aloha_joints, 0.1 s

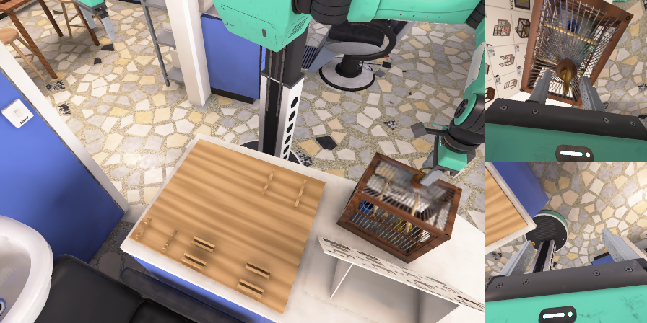R joints 104 70 -92 119 -80 98 -130, 475 -348 468, 0 0 -100, 0 -100 0, 110. L joints 89 122 -97 111 88 -82 -86, 234 690 327, 0 0 -100, -96 -26 0, 46. Torso joints 888. Base. Camera 840 585 930, -44 -39 -81, -65 76 -2
[1.545, 2.124, -1.699, 1.930, 1.534, -1.427, -1.495, 0.42, 1.812, 1.214, -1.600, 2.082, -1.399, 1.702, -2.263, 1.00, 0.888, 0.000, 0.000, 0.000]

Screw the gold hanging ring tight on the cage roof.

[1.559, 2.127, -1.705, 1.932, 1.528, -1.435, -1.073, 0.47, 1.813, 1.214, -1.600, 2.083, -1.399, 1.702, -2.262, 1.00, 0.888, 0.000, 0.000, 0.000]
